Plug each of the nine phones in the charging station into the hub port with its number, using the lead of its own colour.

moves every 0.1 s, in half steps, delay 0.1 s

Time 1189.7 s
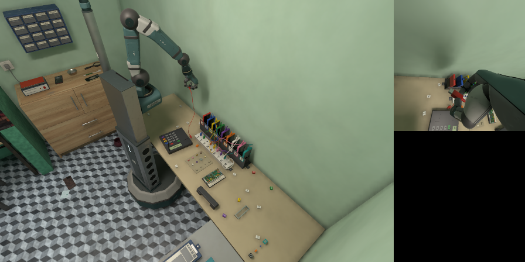C546 R489708556462592507593538498001t519536605i518561607m506545563e417592539

R498446516502498498500
R495452527
R494456535504500500500
R492464541504500502500
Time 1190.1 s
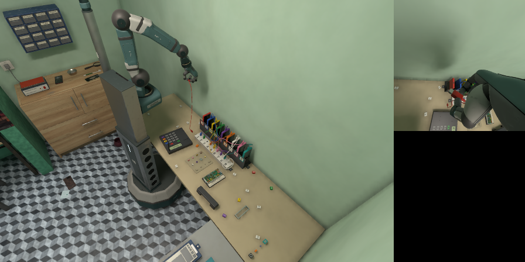C546 R488696560464593508593536500001t519536605i518561607m506545563e406592537

R489470547504500502500t501517491i504481487m500500499
R488476554506498499500t500513494i503484490
R484482560506496497500t500513493i503484489
R481488564508494497500t501516491i503482487
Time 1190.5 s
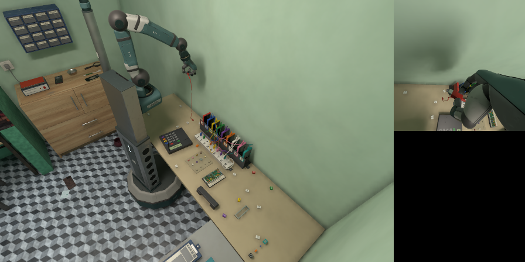C546 R486690571464593510593536502002t518536606i520560608m507545562e403593535

R481492568510494495500t502519489i502480485
R479496571509492493500t504521487i503478483m500500501
R477500569509490493500i504478484
R477502569511490493500t504520488
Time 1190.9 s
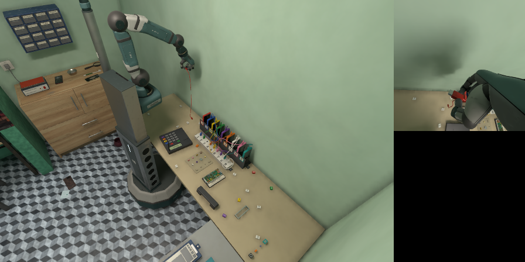C546 R483688585467593514594532510001t517536605i519560607m506545562e402593532

R477502565511490493500
R478502561511492493500
R480502554512492495500
R483502548510494495500
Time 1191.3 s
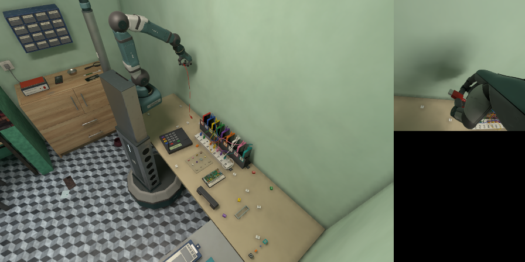C546 R479689598471594519595525518001t518536605i519560607m506545563e404593531

R486502540508494497500
R489502529506496497500t503517491i504482488m500500499
R492502521t502513494i503485491m500501498
R494500515504498500500t502509496i502489493
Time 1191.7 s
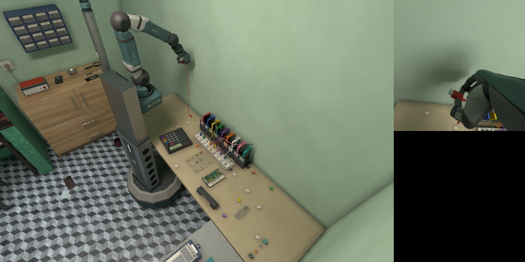C546 R476689605473594522595522523002t518536606i518560607m506545562e406592531

R495500511t501508496i502490494
R497500506m500500501
hold
hold
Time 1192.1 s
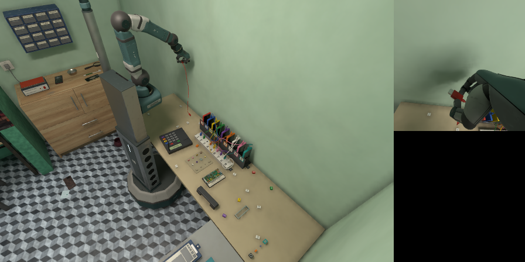C546 R476689607473593524595521524003t518534606i518559606m506546562e407592532

hold
hold
hold
hold
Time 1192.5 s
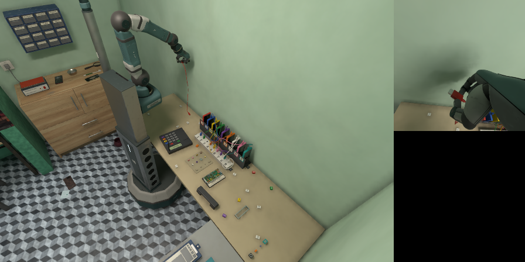C546 R476689607473593524595521524003t518534606i518559606m506546562e407592532

hold
hold
hold
hold
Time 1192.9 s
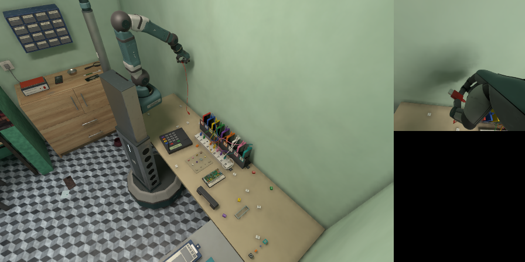C546 R476689607473593524595521524003t518534606i518559606m506546562e407592532

hold
hold
hold
hold
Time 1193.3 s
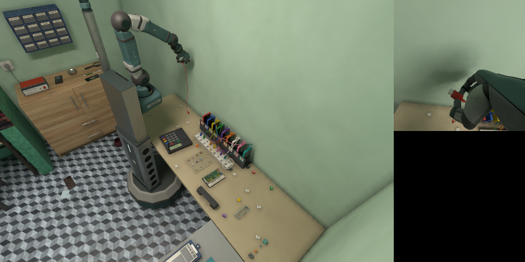C546 R476689607473593524595521524003t518534606i518559606m506546562e407592532

hold
hold
hold
hold
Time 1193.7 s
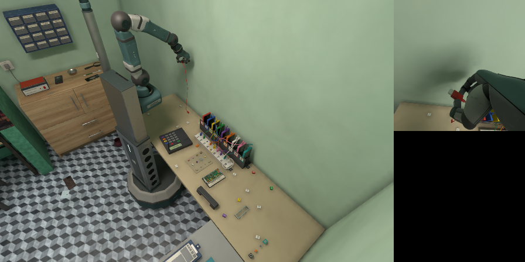C546 R476689607473593524595521524003t518534606i518559606m506546562e407592532

hold
Rt502510496i502491496m500499501
hold
hold
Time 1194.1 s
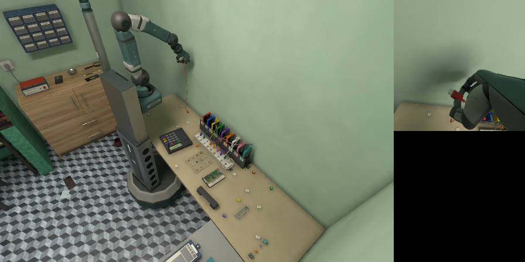C546 R476689607473593524595521524003t519534606i519559606m506545562e407592532

hold
hold
hold
hold
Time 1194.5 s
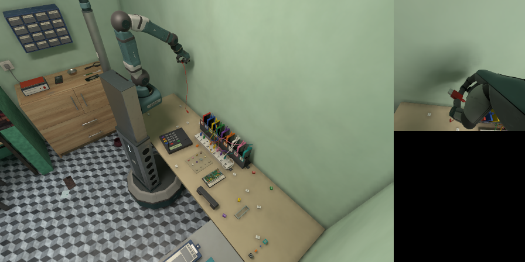C546 R476689607473593524595521524003t519534606i519559607m506545563e407592532

hold
hold
hold
hold
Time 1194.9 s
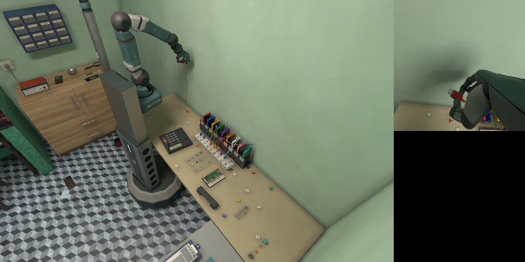C546 R476689607473593524595521524003t519534606i519559607m506545563e407592532

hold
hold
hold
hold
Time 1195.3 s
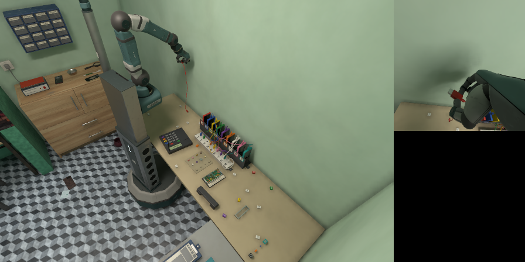C546 R476689607473593524595521524003t519534606i519559607m506545563e407592532

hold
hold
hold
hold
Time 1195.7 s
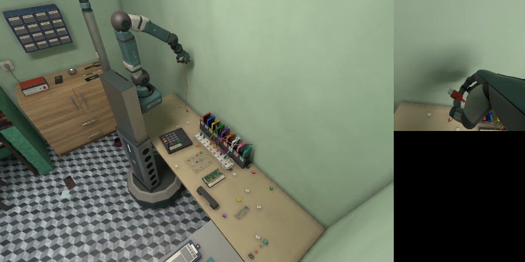C546 R476689607473593524595521524003t519534606i519559607m506545563e407592532

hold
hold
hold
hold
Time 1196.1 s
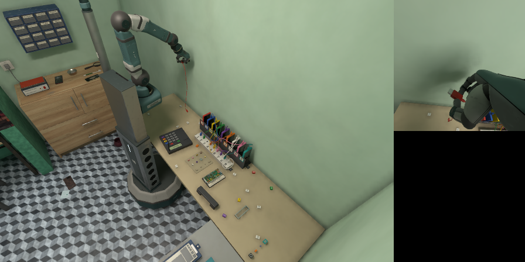C546 R476689607473593524595521524003t519534606i519559607m506545563e407592532

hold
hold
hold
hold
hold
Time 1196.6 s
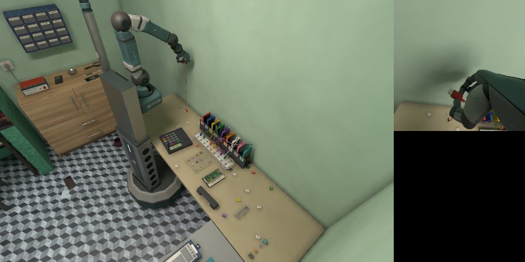C546 R476689607473593524595521524003t519534606i519559607m506545563e407592532

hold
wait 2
Rt501511494
R500500500
R498502502500498500500
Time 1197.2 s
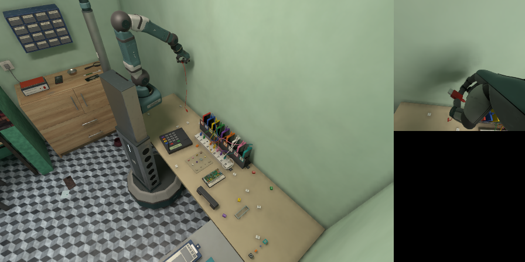C546 R476689607473593524595521524003t519534606i519559607m506545563e407592532

R496506502
R494508503500498500500
R494508503
R492512503500498500500
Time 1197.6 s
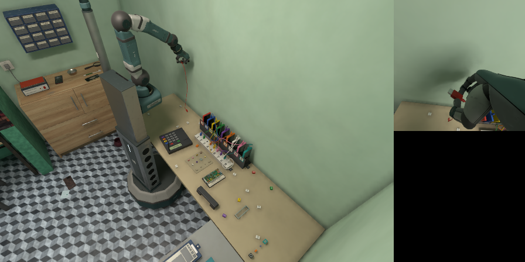C546 R475691608473593523594521525003t519534606i519560607m506545563e407592532

R490518503500496500500
R492520503
R496520500500498500500
R500522496498498500500
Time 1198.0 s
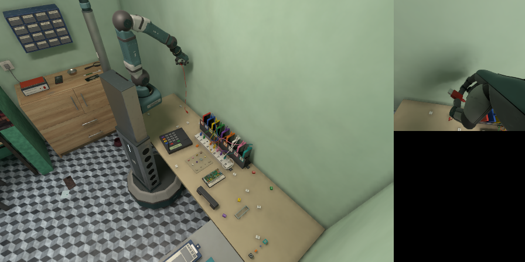C546 R473694609472593522594521527003t519534606i519560607m506545563e408592533

R501524490
R506524485496500500500
R510524481
R514524476494500501500
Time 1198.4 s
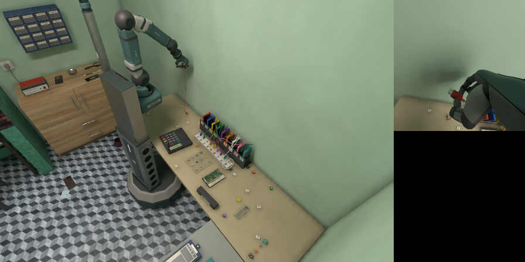C546 R474700606472594520594522527003t519534606i519560607m506545563e411592535

R517524472492500501500
R519526470492500501500
R523528467492500501500
R525530465492500501500
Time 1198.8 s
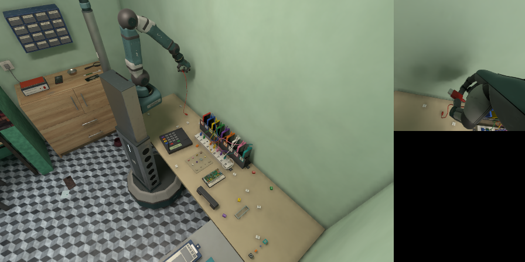C546 R477705600471595515593524526003t519534606i519560607m506545563e414592538

R524534463490498501500t502512494i501490494
R524538459490496499500t502514493i502488493
R526538459490496499500t502516491i502486491
R526540457490496499500t502519489i503484490
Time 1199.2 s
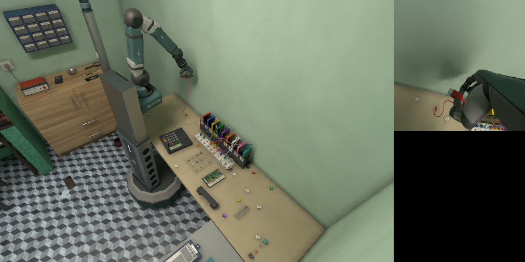C546 R482713592471595508593526526002t520535606i521559607m506545563e420592542

R525544453490496499500t503520488i501481488
R525548451490496499500t503522486i501480486
R523548451490494499500i505480487
R523548449490494499500
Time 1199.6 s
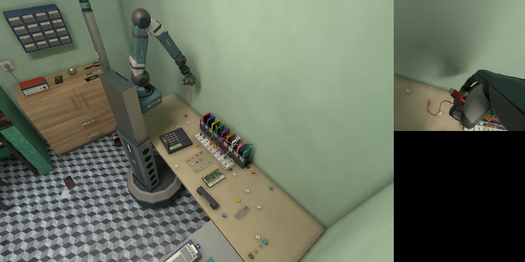C546 R486723582470595500592529527002t520535605i519559606m506545563e429593547

R522548445492496499500
R520546444492494499500
R520546442492494497500
R518546440492494497500
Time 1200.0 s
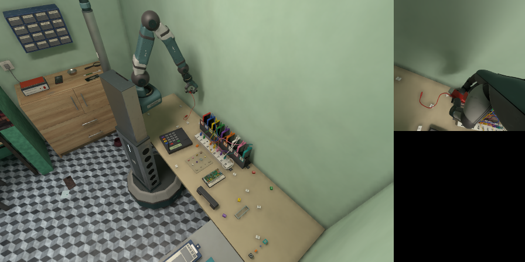C546 R491734571471595492591530529002t520535605i518559606m506545563e440597549

R516544440492494497500
R516542438491494495500
R513542436491496495500
R513540436491496493500
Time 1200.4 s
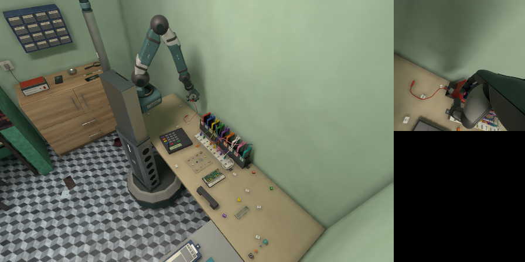C546 R494743558474595486590529531002t520535605i518559606m506545563e452601547

R513540436491496493500
R511540436491496491500
R513538436491496489500
R514536438491498487500
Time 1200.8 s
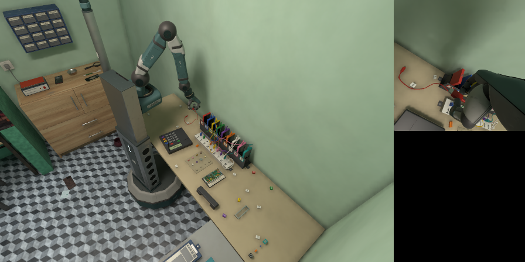C546 R497752545480596479591526532002t520535605i518559606m506545563e463607543

R516536440490498485500
R516538442490498483500
R518536444490500481500
R518534446488500481500
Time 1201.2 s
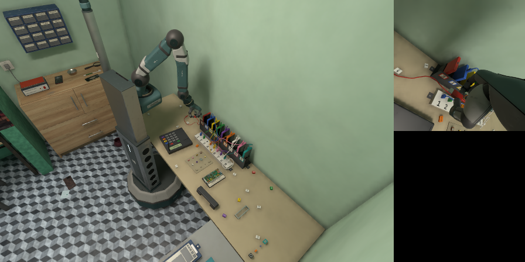C546 R501761532491596472593518532002t520535605i518559606m506545563e473615536

R517532450488498481500
R516528456488500481500
R514526462490500483500t501520489i504482489
R513522468490500485500t501516492i503485492m500501499
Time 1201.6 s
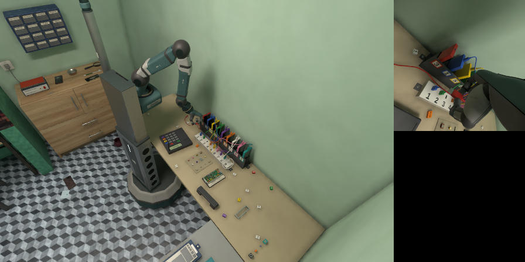C546 R505767522504593464595507531002t520535605i518559606m506545563e481625528

R511518473493500487500t500512494i502489494m500501498
R508512481493500491500t500509496i502491496
R505508487495500494500m500499500
R505506489498500496500t500510495i502491495
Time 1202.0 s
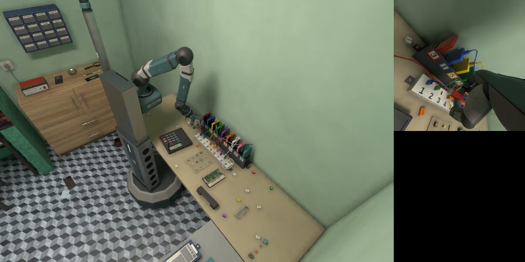C546 R508771517512590459595501531003t519535606i519560607m506546561e486634524

R503506494498500496500
R502502496
hold
R500500500
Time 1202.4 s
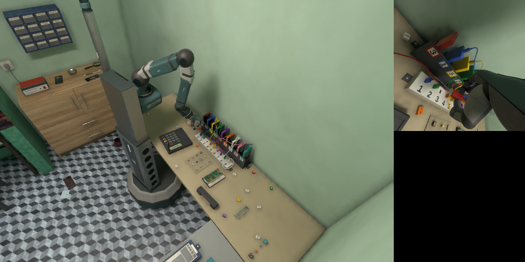C546 R508771516514590458595500531002t519535606i519560607m506545562e487635523

hold
hold
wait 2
R505510491491494495500
R514522482481486490500
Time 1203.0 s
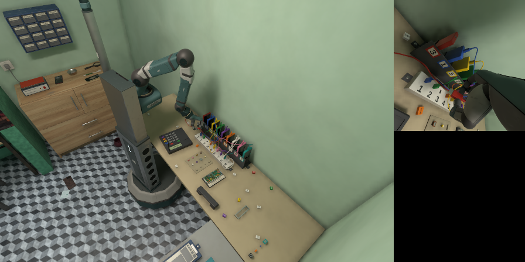C546 R508772515514589457595500531002t519535606i519560607m506545562e487635523

R520532476472482487500
R523536473468480485500
R522538476470482487500t501511494i501490494m500500501
R522538480473486489500t501510495i501491495
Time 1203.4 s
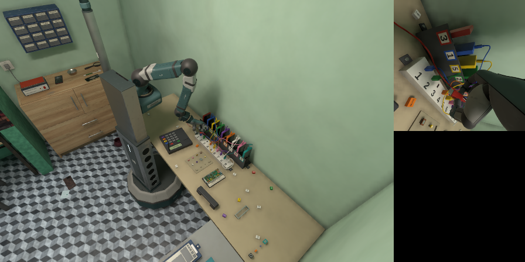C546 R513778510529577443590499544002t519535606i519560607m506545562e492647520

R520536484479488488500
R519532488483492492500
R517530492487494493500
R517530494489494493500
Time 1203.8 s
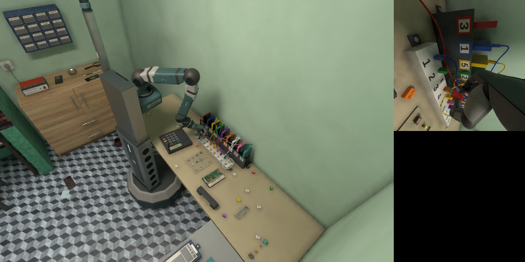C546 R518785506539565435586500551002t519535606i518560606m506545563e495661518

R516526496491496493500
R512522497493496495500
R508514499
R504508500498498500500t500511494i502490496
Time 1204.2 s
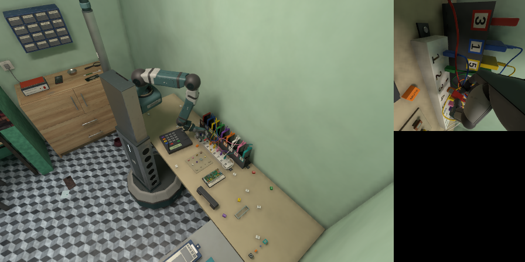C546 R521791505543559432584500554002t519535606i518560606m506545563e496670517

hold
hold
hold
hold
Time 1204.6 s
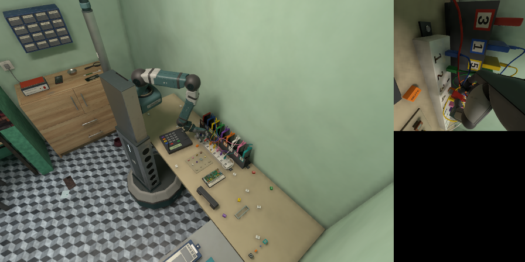C546 R522791505544559432584500554002t518535606i519560607m506545563e497671517

hold
R509506505500498496500
R517512510499496492500
R520514514499496492500
R519510512499496492500
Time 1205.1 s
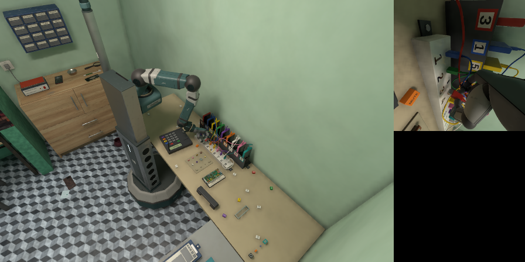C546 R524792506546557432583498555002t518535606i519560607m506545563e497673519

R517508510500496496500
R515504510500496498500
R509504507
R504502504
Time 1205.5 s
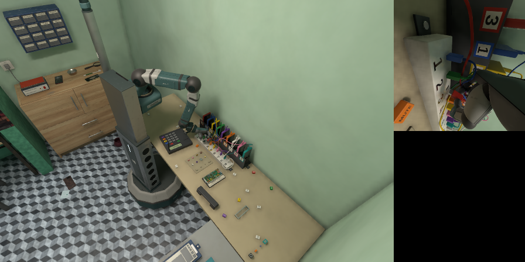C546 R528794508550555433582496557002t518535606i519560607m506545563e498676521

hold
hold
hold
hold
hold
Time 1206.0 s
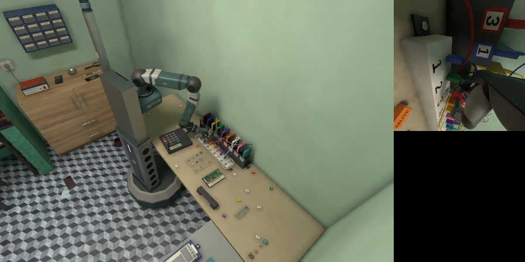C546 R528794509550555433582495558002t518535606i519560607m506545563e498677521

R500504502501498506500
R502506504501498512500
R502504502501498510500
R500504500
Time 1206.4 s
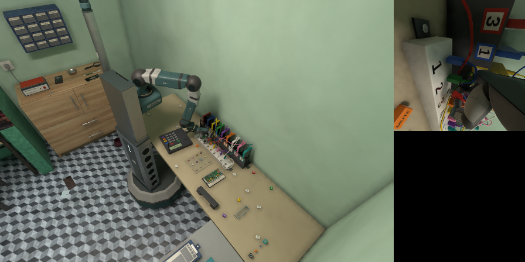C546 R528795509548558434581499558002t518535606i519560607m506545563e498675522

R498504500500500500500
hold
R498502500
R496502500
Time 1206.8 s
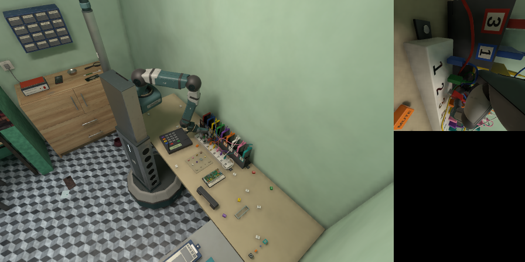C546 R528796509547558434581500558002t518535606i519560607m506545563e498675522

Rt501512494i502488494
R496502500t501515492i502486492
Rt502517490i503484491
Rt502519488i503482489
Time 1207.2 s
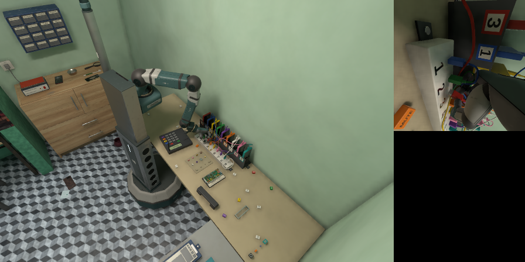C546 R528796509547558434581500558002t517535606i518560607m506545563e498675522

Rt503521486i504480487
Rt504523484i505478485
hold
R498500502498498498500
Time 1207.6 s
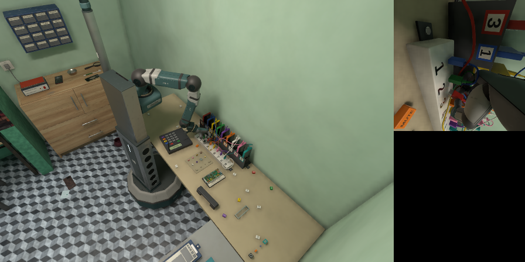C546 R528796509547558434581500558002t518535606i518560607m506545563e498675522

R496500504496496498500
R495500507494496497500
R495500507496496496500
R495500507496496498500
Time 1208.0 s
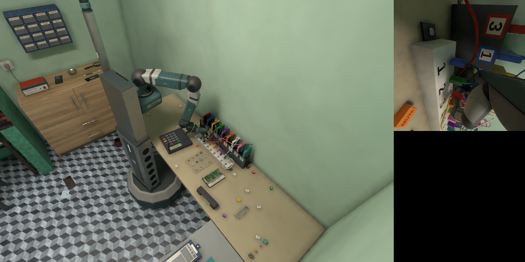C546 R527796510550555433580500560002t518536606i518560607m506545563e498677522

R495500507
R495502507
R495502507
R495502507500498502500
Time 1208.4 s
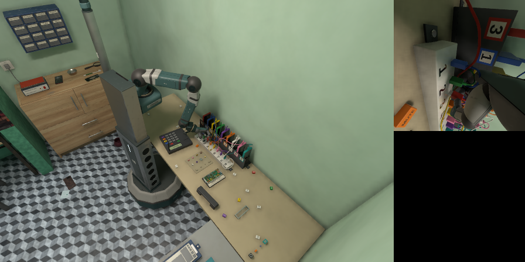C546 R527796511551554433579501561002t518536606i518560607m506545563e498677523

hold
hold
R494502505
hold
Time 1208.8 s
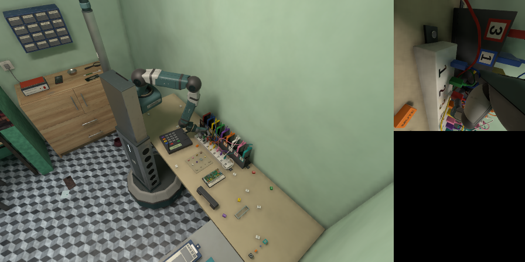C546 R527796511551554433579501561002t518536606i518560607m506545563e498677523

R495502507
R493502507
R494502505
R496502502
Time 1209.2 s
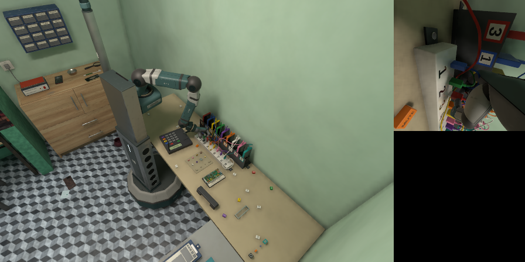C546 R527796511551554433579501562002t518536606i518560608m506545563e498677523

R498502500
hold
hold
R498504502498500500500
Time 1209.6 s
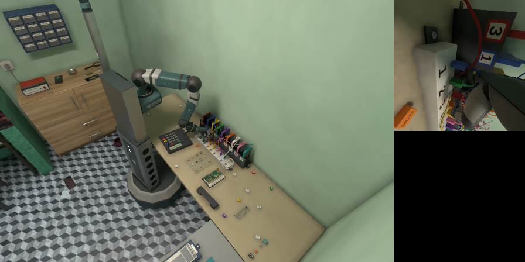C546 R527796511551554433579501562002t518536606i518560607m506545563e498677523

R498504500
R498502500498498500500
R498502500496498500500
R498504500
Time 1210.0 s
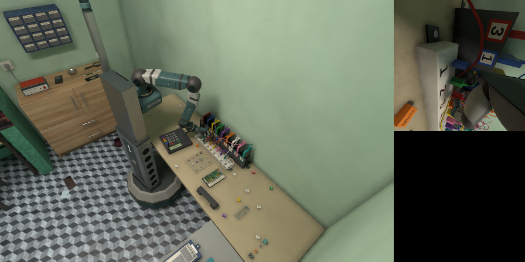C546 R527796511552553433578502562002t518536606i518560607m506545563e498678523

R500504500
R500504502
R498506504
R498506504502500502500
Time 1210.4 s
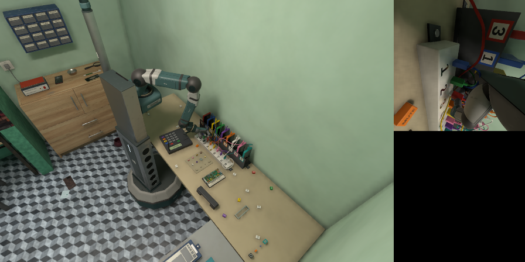C546 R527796511552552433578502562002t518536606i518560607m506545563e498678523

R496506502
hold
R498508502500500502500
hold
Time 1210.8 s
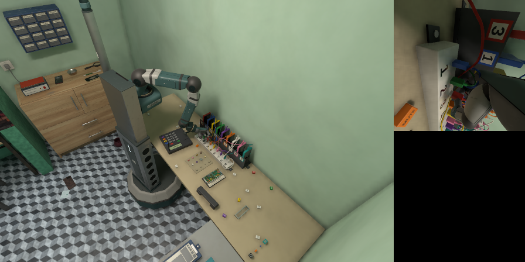C546 R527796511551553433578502562001t517536606i518560607m506545563e498678523

hold
R496506502
R496506502496498500500
R494506505494496501500
